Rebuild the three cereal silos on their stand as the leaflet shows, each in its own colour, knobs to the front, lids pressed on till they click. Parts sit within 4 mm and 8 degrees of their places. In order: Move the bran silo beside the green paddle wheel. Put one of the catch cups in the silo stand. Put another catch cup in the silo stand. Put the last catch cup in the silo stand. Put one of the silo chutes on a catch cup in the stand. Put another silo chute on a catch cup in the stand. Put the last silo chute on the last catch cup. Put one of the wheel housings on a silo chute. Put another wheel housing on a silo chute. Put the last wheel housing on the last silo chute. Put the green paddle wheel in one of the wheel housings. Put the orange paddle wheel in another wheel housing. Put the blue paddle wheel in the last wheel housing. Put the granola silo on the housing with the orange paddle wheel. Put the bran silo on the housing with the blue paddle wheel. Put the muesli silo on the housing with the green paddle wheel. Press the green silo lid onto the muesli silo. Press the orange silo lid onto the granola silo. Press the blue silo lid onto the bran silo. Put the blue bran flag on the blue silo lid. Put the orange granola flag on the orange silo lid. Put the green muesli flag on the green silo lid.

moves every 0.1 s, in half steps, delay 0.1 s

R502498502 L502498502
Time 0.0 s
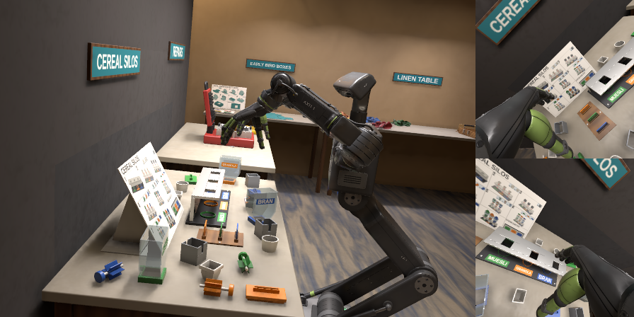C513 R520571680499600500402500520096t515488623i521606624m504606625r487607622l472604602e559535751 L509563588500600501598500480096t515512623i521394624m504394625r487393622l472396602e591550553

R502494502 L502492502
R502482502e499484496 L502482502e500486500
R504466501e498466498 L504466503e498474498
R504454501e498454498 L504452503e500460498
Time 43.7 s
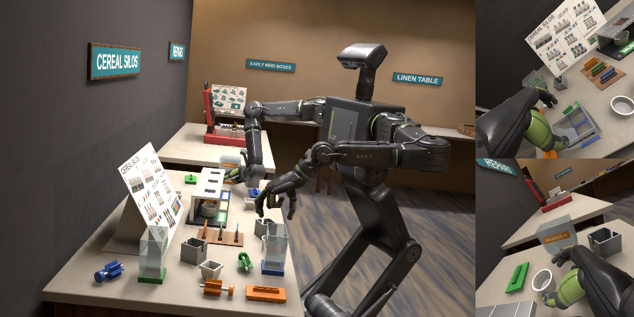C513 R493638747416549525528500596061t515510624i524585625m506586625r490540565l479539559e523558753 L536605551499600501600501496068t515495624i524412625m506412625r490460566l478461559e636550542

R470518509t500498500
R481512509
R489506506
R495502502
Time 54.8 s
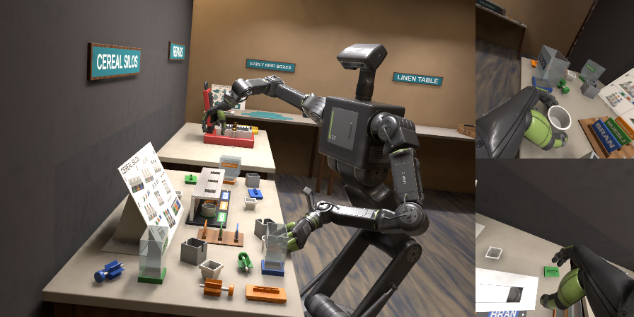C513 R478577720501600500407500537068t515505625i524588626m506588625r490540566l478539560e541527777 L539642587412548502502500600055t515488625i524418625m506418625r490460566l479461560e645608572

Lt500496500i500505500m500505500
Lt500501500i500499500m500505500
Lt500499500i500501500m500501500
Lt500491499i500504499m500502499r500500498l500500499
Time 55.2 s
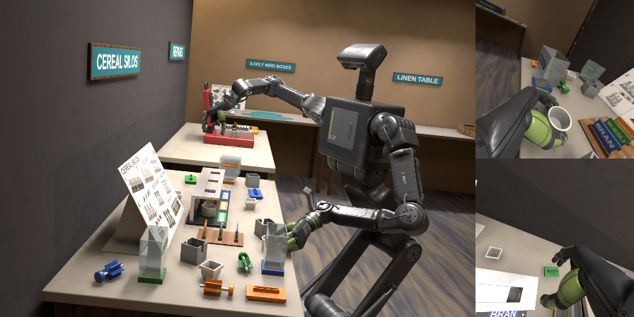C513 R478577720501600500407500537068t515505625i524588626m506588625r490540566l478539560e541527777 L539642587412548502502500600050t515487625i524422626m506423625r490460566l479461560e645608572

Lt501484498i499507499m500504498r500500497l501500497
Lt501483498i499508499m500507498r500500497
Lr500500497l501499497
L503494499t501483498i499509499m500508499r500500497
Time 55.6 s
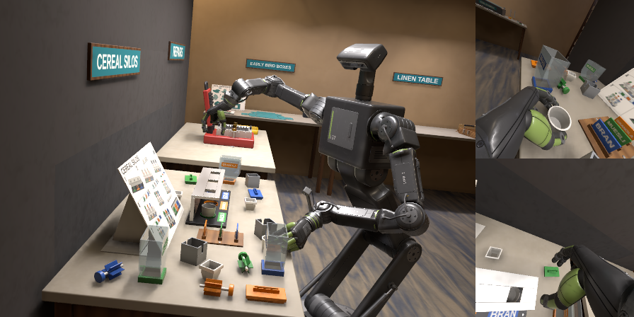C513 R478577720500600500407500537068t515505625i524588626m506588625r490540566l478539560e541527777 L539642587412548502502500600048t515485624i524422625m506424625r490460564l479461557e645608572

L503486499r500500497l500500498e507502505
L503466499r500500497l500500498e512504507
L502442501e509500500
L501422498r500499497l500499498e499492488
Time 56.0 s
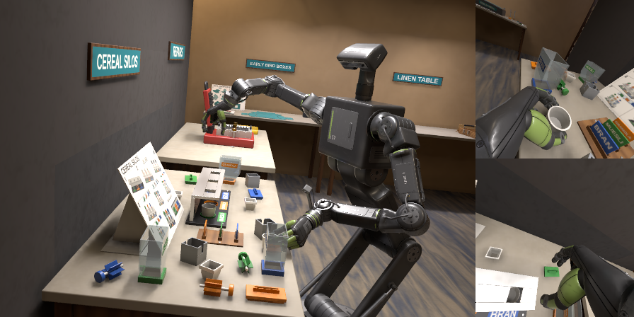C513 R478577720500600500407500537068t515505625i524588626m506588625r490540566l478539560e541527777 L540640587413549502502500600047t515485624i523422625m507424625r490460561l479460555e647608573

L501406498e488486482
L501416498e486486483
L501440498m499508498r499499499l500499498e488490488
L501466498
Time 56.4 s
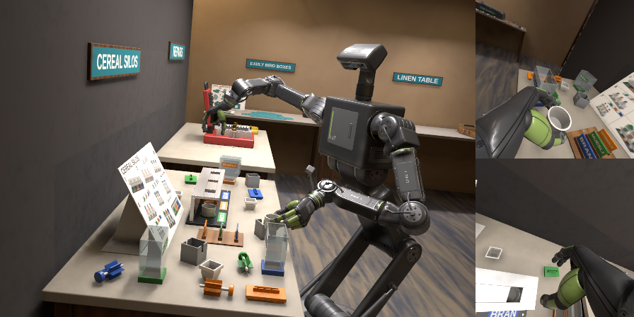C513 R478577720501600500407500537068t515505625i524588626m506588625r490540566l478539560e541527777 L540621587413549502503500600047t515485625i523422625m507424625r490459558l479459552e645605570

hold
Lr500499499
hold
hold
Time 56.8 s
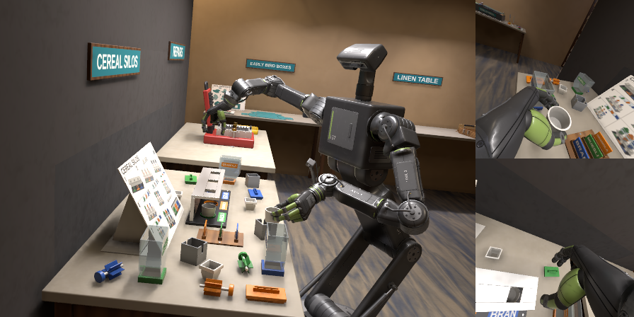C513 R478577720500600500407500537068t515505625i524588626m506588625r490540566l478539560e541527777 L540617587413549502503500600047t515485625i523422625m506424625r490458556l478459551e644605569

hold
B500499499
B499494490
B496486476
B494477460
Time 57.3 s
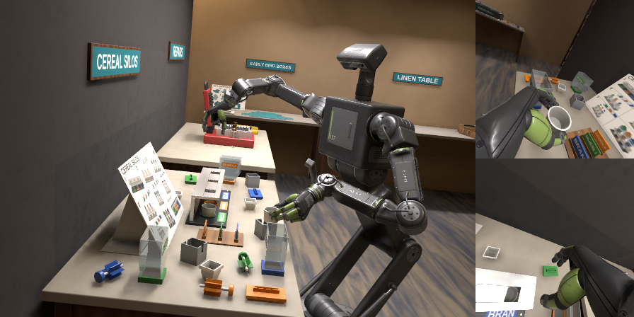C513 R479577723500600501408500539068t515505625i524588626m506588625r490540566l478539560e542527779 L538617589413548504505500600047t515485625i523422625m506424625r490458556l478459551e643605570

B492469447
B490463437
B488460432
B488460431
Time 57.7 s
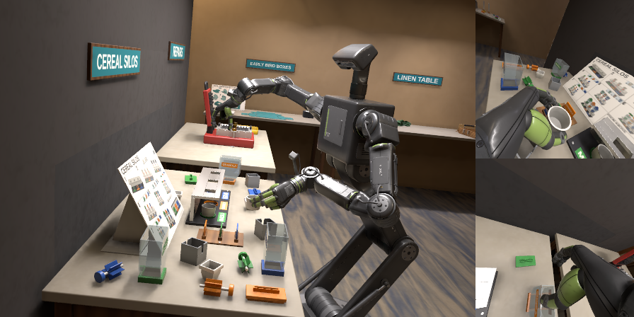C513 R487577763501600500416500554068t515505625i524588626m506588625r490540566l478539560e557527803 L523617621415549519522500598047t515485625i523422625m506424625r490458556l478459551e625605581

B489462435
B490467443
B492473453
B495481467
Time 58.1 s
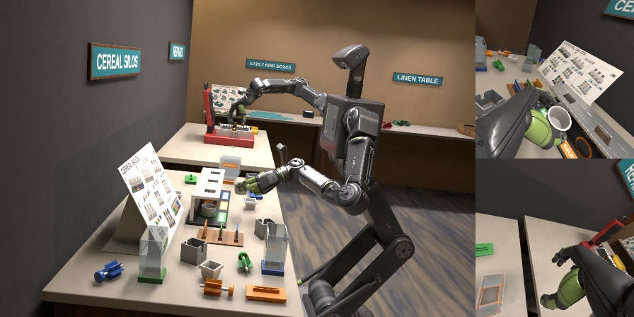C513 R505577805500600500428501569068t515505625i524588626m506588625r490540566l478539560e582527832 L513617658420549534539500592047t515485625i523422625m506424625r490458556l478459551e605605600

B498491483
hold
L500500494502500500500
hold
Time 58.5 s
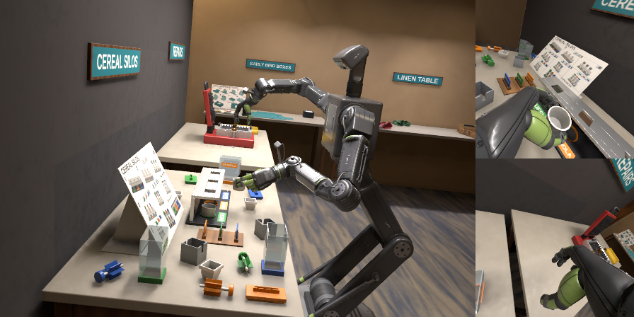C513 R510577813500600500431500572068t515505625i524588626m506588625r490540566l478539560e591527839 L511617667421549538543500590047t515485625i523422625m506424625r490458556l478459551e600605607

hold
hold
hold
hold
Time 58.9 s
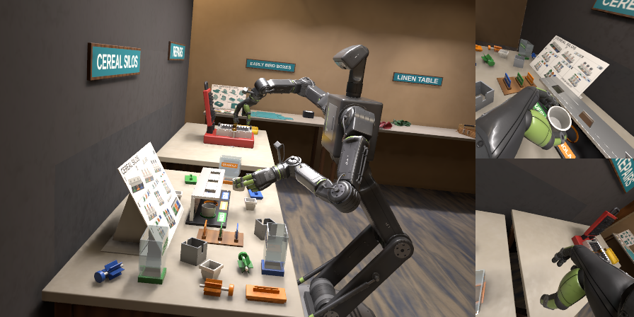C513 R510577813501600500431500572068t515505625i524588626m506588625r490540566l478539560e591527839 L511617667421548538543500590047t515485625i523422625m506424625r490458556l478459551e600605607

hold
L504498498
L518498500500498500500
L532498506500494500500
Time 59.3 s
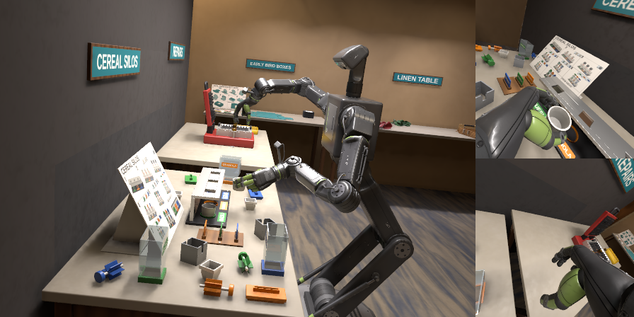C513 R510577813501600500431500572068t515505625i524588626m506588625r490540566l478539560e591527839 L512617667421548538543500590047t515485625i523422625m506424625r490458556l478459551e600605607

L538502520500488500500
L530512534500484500500
L496534538500480500500e484544572
L460554536500480500500e470538578
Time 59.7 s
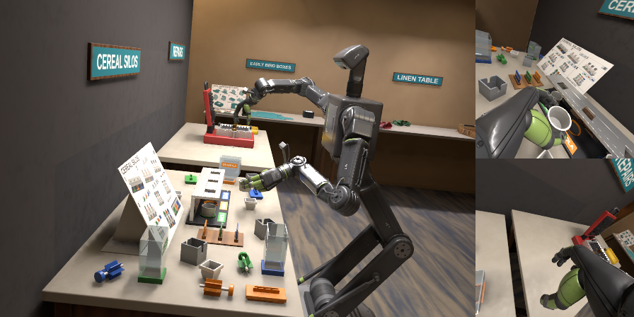C513 R510577813500600500431500572068t515505625i524588626m506588625r490540566l478539560e591527839 L518619672418549530534500594047t515485625i523422625m506424625r490458556l478459551e602611614

L436566528500480500500e464528576
L432570518500482500500e464518568
L448554508500488500500
L468534502500492500500
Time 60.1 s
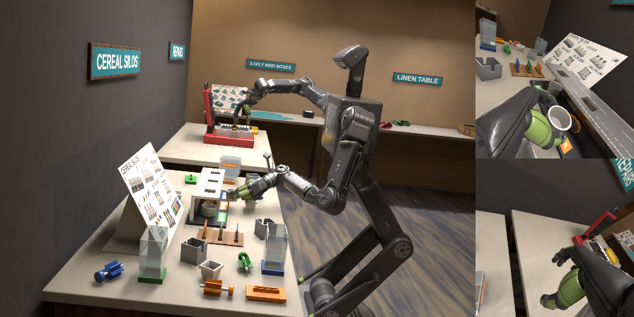C513 R510577813501600500431500572068t515505625i524588626m506588625r490540566l478539560e591527839 L504633677414548518520500598047t515485625i523423625m506424625r490458556l478459551e595617630

L486514500
hold
L502498498
Lt500484497i500509499r500499500
hold
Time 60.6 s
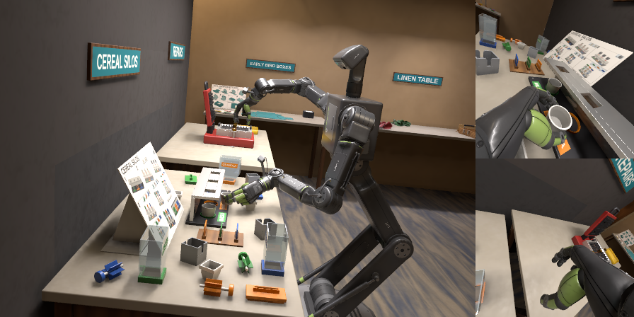C513 R510577813500600500431500572068t515505625i524588626m506588625r490540566l478539560e591527839 L501636678414548516518500598046t515485625i523423625m506424625r490458556l478459551e593618635

hold
hold
L502498496
hold
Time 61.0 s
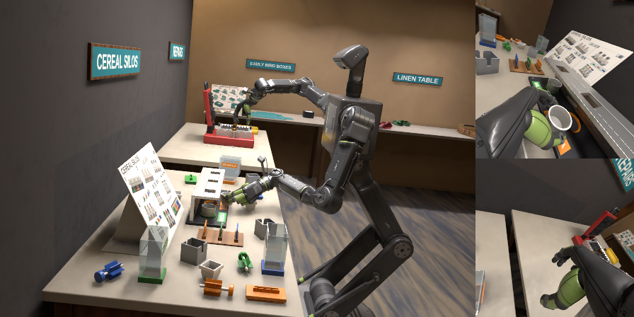C513 R510577813501600500431500572068t515505625i524588626m506588625r490540566l478539560e591527839 L501637678414548516518500598046t514485624i524423625m506424625r490457556l478459551e593618634

hold
hold
L492498500
L482498500
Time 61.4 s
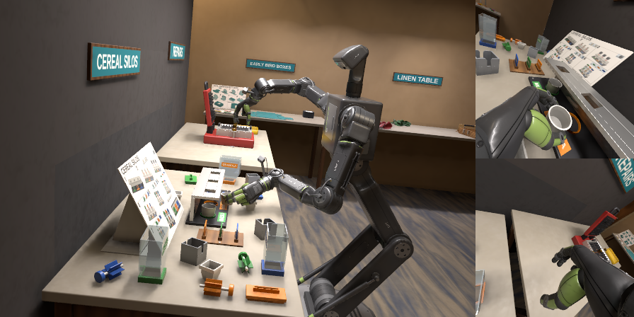C513 R510577813501600500431500572068t515505625i524588626m506588625r490540566l478539560e591527839 L501637677414549516518500598046t514485624i524423625m506424625r490457556l478459551e593618634

L470498502502500500500
L462498500t502484498i499508499m500508497
L456498502e468492514
L458500502e466490514
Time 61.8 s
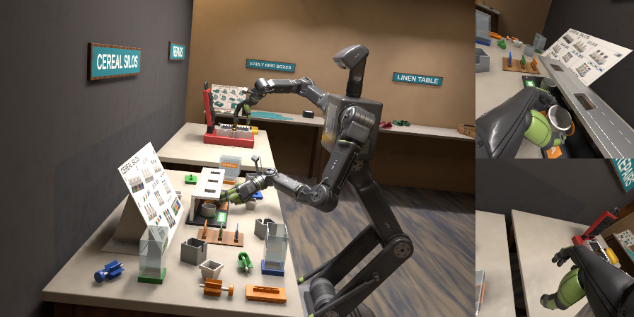C513 R510577813500600500431500572068t515505625i524588626m506588625r490540566l478539560e591527839 L493636678414548516518499598046t514485624i524423625m506424625r490457556l478459551e589617637

L462498502
L468500500502500500500
L480506500
L492510500
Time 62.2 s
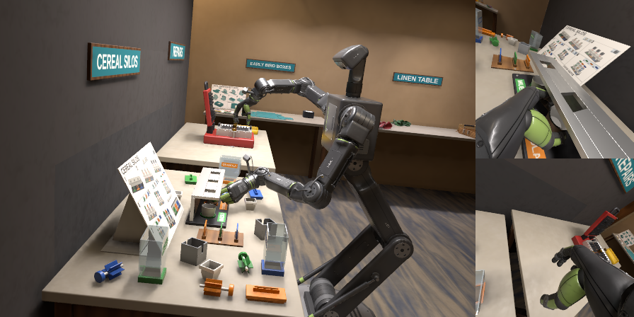C513 R510577813501600500431500572068t515505625i524588626m506588625r490540566l478539560e591527839 L485637679414548516518499598046t514485624i524423625m506425625r490457556l478459551e583616640

L500510498
L502508498
hold
hold
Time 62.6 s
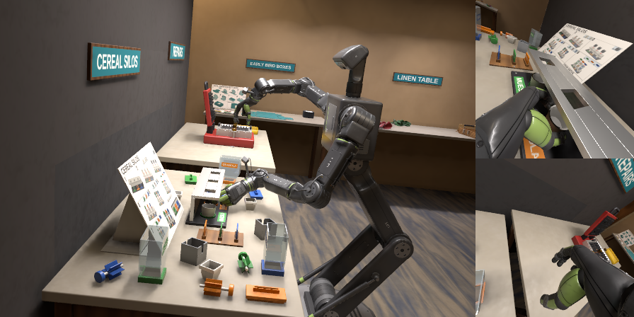C513 R510577813500600500431500572068t515505625i524588626m506588625r490540566l478539560e591527839 L484639679414548516518499598046t514485624i524423625m506425625r490457556l478459551e583616641

hold
Lt501492499i500504499m500504499
Lt500501500i500501500m500501500
Lt500502500i500498500m500498500
Lt500503500i500495500m500496500
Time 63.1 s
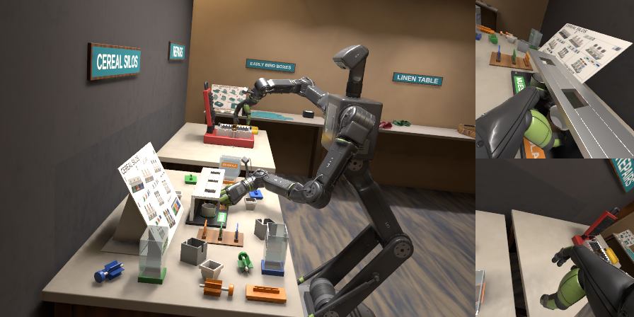C513 R510577813500600500431500572068t515505625i524588626m506588625r490540566l478539560e591527839 L484639679414548516518499598049t515487624i524423625m506424625r490457556l478459551e583616641

L510496496t500509500i500489500m500488500r500501502l500501501
L524492494t500507500i500491500m500490500r500500504l500502505
L542486490i500495500r500501504
L558478488e530504470
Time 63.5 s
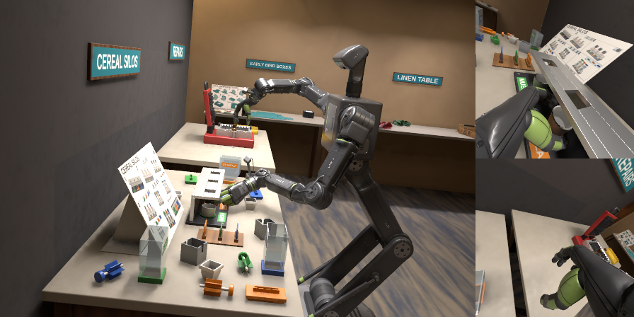C513 R510577813501600500431500572068t515505625i524588626m506588625r490540566l478539560e591527839 L488638678414548517518499598067t514494624i524413625m506413625r490458559l478460554e585616640

L566470488498504498500r500503504l501500502e532500460
L566464488494510494500r500502504e532496454
L556462494488524486500t500499500r500501504l500500502e522488444
L544464502480538478500l500500502e508476436
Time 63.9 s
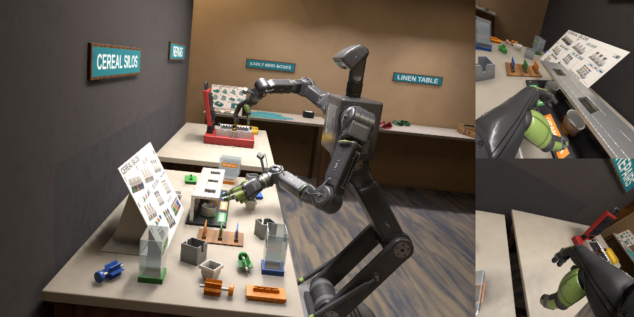C513 R510577813500600500431500572068t515505625i524588626m506588625r490540566l478539560e591527839 L502632676417552520524501597068t514495624i524412625m506412625r490460564l479461557e592616631

L534468506474546474500e494466436
L528474508470552472500r500500501l501500502e482458438
L526480510466554470500e476456446
L526484512464552470500e470456456
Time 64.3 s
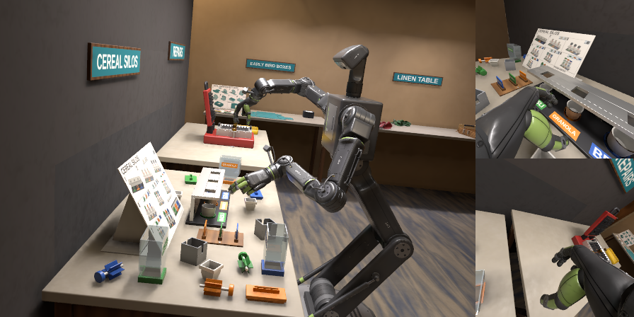C513 R510577813501600500431500572068t515505625i524588626m506588625r490540566l478539560e591527839 L510627678440573532558512581067t515494624i524412625m506412625r490460566l479461559e591609618

L526486514464552470500
L526490514464552472500
L526494514462550472500
L524498514460548472500
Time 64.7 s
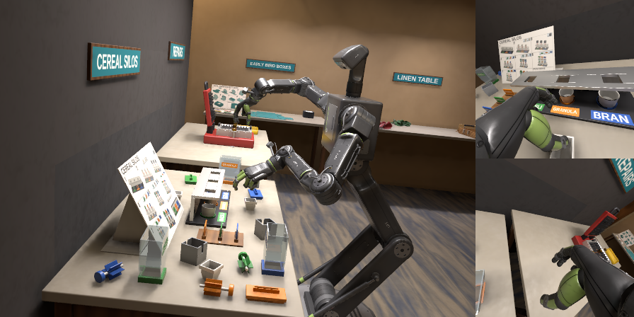C513 R510577813501600500431500572068t515505625i524588626m506588625r490540566l478539560e591527839 L517626681470592527586514548067t515494624i524412625m506412625r490460566l479461560e584600610

L524500516462548472500
L524500516466544472500
L518500512474532478500e460478510
L512500506484520486500
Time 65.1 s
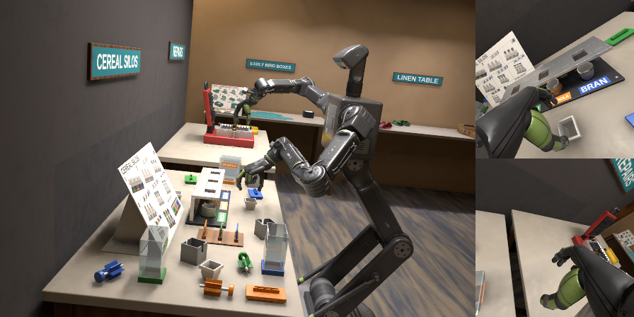C513 R510577813501600500431500572068t515505625i524588626m506588625r490540566l478539560e591527839 L523627684496600505599504514067t515494624i524412625m506412625r490460566l479461560e575595611

L508500502492510494500
L504498500
hold
hold
L502514498t500495500i500505500m500505500
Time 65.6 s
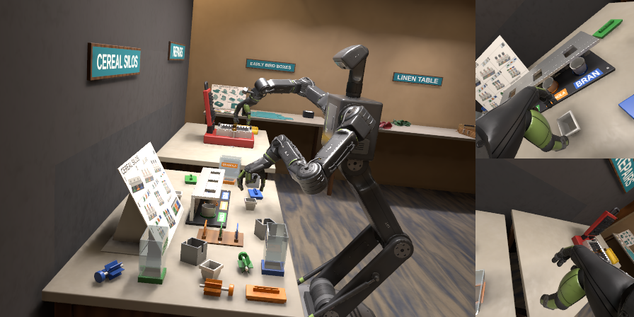C513 R510577813500600500431500572068t515505625i524588626m506588625r490540566l478539560e591527839 L524627684500600500600500507067t515494624i524412625m506412625r490460566l479461560e571593612

L504532496502502500500
L506548494t500499500i500501500m500501500
L506552494t501494500i500503500m500502500r500500499l500500499
L504540496t501500500i500501500m500500501r500499500l500501500
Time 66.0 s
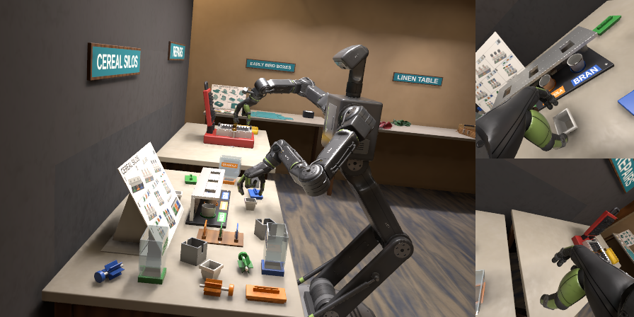C513 R510577813500600500431500572068t515505625i524588626m506588625r490540566l478539560e591527839 L524632684500600501600500506059t515490624i524416625m506417625r490460566l479461560e574595612

L502524498t501494500i500504500m500503500r500500499l500500499
L502510500t500501500i500501500m500501500r500500501l500500501
Li500499500
L502498498i500499500
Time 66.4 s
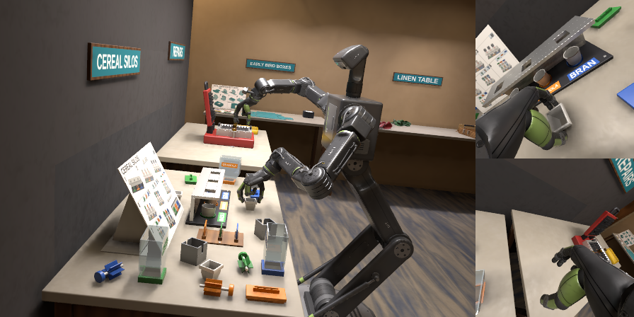C513 R510577813500600500431500572068t515505625i524588626m506588625r490540566l478539560e591527839 L525640684500600501600500506054t516487624i524419625m506418625r490460566l479461559e576597612

hold
Lt500495500i500505500m500505500
hold
Lt500495500i500505500m500505500
Lt500501500i500505500m500505500
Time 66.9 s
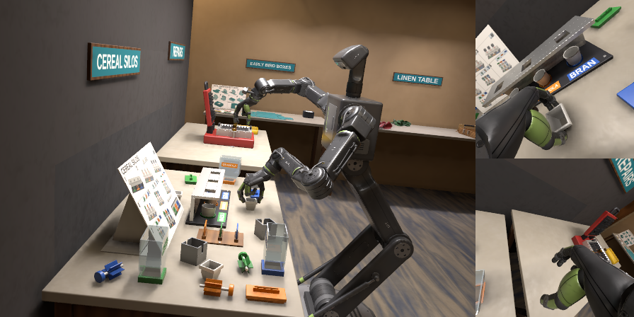C513 R510577813501600500431500572068t515505625i524588626m506588625r490540566l478539560e591527839 L525640684500600501600500506049t515485624i524421625m506422625r490460567l479461560e576597612

Lt500497500i500501500m500501500r500500499l500500499
Lt500489499i499503500m500503499r500500497l500500498
Lt501481497i499505499m500505498l501500497
Lt501482497i499508499m500507498r500500497
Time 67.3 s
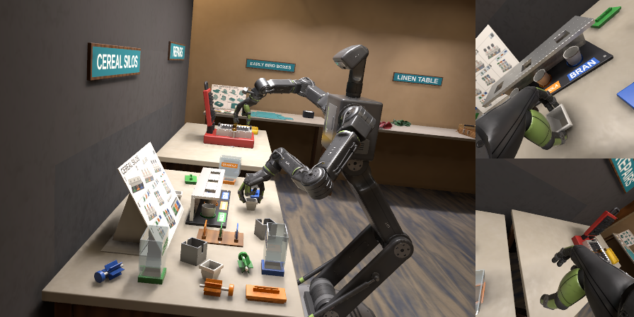C513 R510577813501600500431500572068t515505625i524588626m506588625r490540566l478539560e591527839 L525640684500600501600500506047t515485625i524423626m506423625r490460565l478461559e576597612

Lt501482497i499510498m500510498r500500497l501499497
L502490498r500500497
L504476498r500500497l500500498
L504452494500502500500m500509498r500500497l500500498
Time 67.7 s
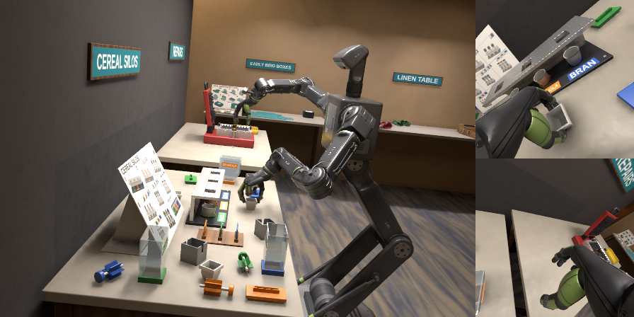C513 R510577813501600500431500572068t515505625i524588626m506588625r490540566l478539560e591527839 L525639683500600501600500506045t515483624i523423625m506423625r490460561l479460555e576596612

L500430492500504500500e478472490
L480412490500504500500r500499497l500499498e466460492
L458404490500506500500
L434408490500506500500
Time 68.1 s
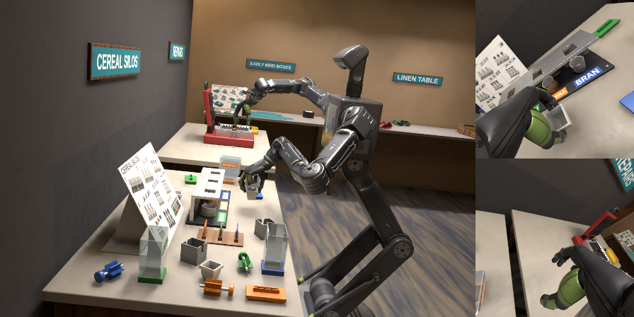C513 R510577813500600500431500572068t515505625i524588626m506588625r490540566l478539560e591527839 L523625682500600501600500504045t515483624i523423625m506424625r491460558l479460553e572591610

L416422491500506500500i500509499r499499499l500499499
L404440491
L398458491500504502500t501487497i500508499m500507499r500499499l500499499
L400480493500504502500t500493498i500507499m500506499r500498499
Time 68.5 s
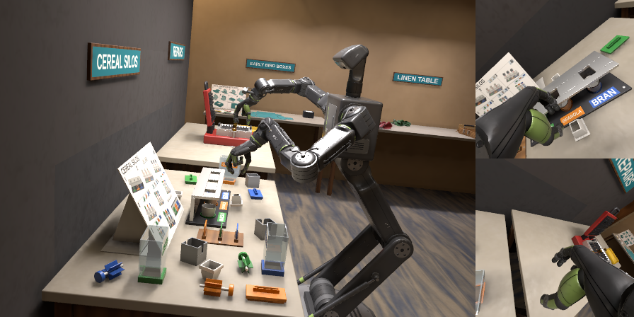C513 R510577813501600500431500572068t515505625i524588626m506588625r490540566l478539560e591527839 L506608680500600500600500500022t516468622i523432624m506432623r490459557l478459552e562582613

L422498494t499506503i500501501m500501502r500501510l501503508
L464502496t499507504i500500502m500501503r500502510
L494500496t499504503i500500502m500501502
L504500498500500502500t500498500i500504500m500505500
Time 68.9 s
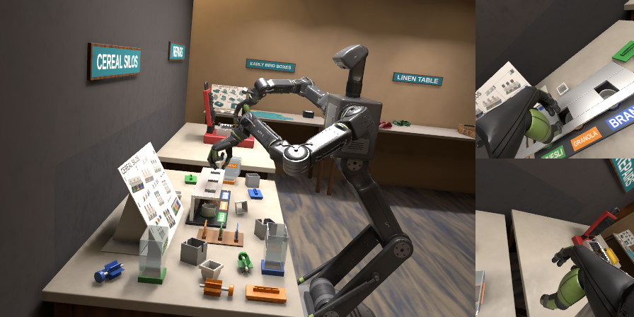C513 R510577813501600500431500572068t515505625i524588626m506588625r490540566l478539560e591527839 L489606680500600500600500498019t515469624i523435625m506435625r490460564l479461558e557580618

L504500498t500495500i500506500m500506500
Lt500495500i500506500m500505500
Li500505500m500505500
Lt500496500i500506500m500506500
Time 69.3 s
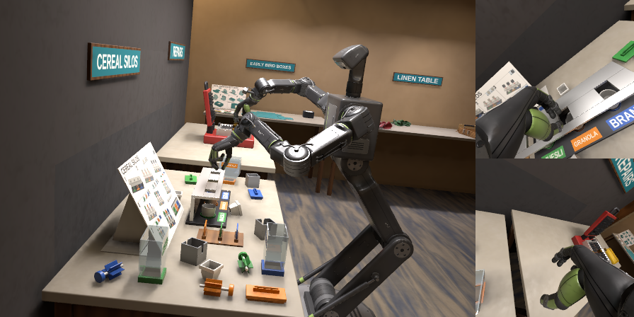C513 R510577813500600500431500572068t515505625i524588626m506588625r490540566l478539560e591527839 L490606680500600500600500498011t515466624i523440626m506440626r490460566l479461559e557580617

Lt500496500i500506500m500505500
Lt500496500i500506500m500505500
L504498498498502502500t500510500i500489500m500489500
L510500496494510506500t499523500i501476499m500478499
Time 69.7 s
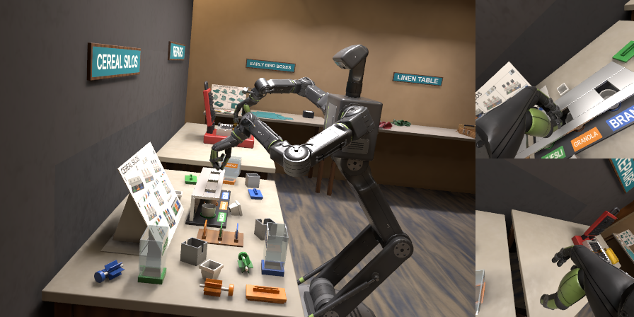C513 R510577813501600500431500572068t515505625i524588626m506588625r490540566l478539560e591527839 L490606680500600500600500498000t516461624i524447626m506447626r490460566l479461559e557580617

L520504492486520512500t500529500i501473500m500473500
L532508486476534518500i500479499m500479500
L540512484470546524500
L544514482466552526500
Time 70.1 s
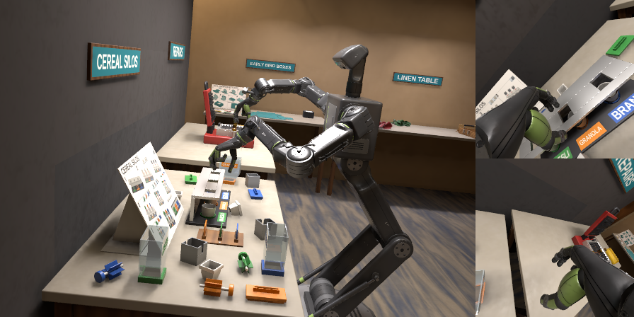C513 R510577813501600500431500572068t515505625i524588626m506588625r490540566l478539560e591527839 L493608678490599490598508482053t515488625i524420626m506420626r490460566l479461559e560580613

L546516482466554524500
L546520482466556522500i500499500
L546530480466558520500
L546544478468560518500
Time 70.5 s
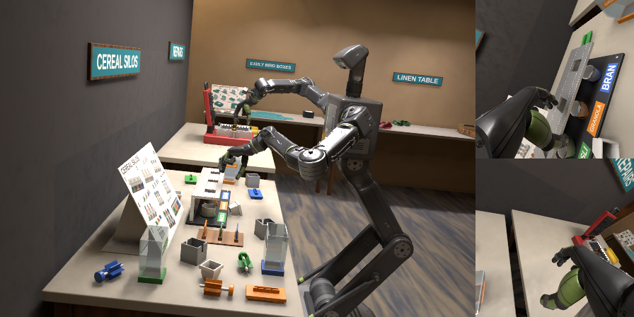C513 R510577813500600500431500572068t515505625i524588626m506588625r490540566l478539560e591527839 L501611674465590475580515442061t515491624i524416625m506415625r490460566l479461559e570578602

L546558476470560516500
L546568476472558514500
L540566478478552512500
L528550484486538508500
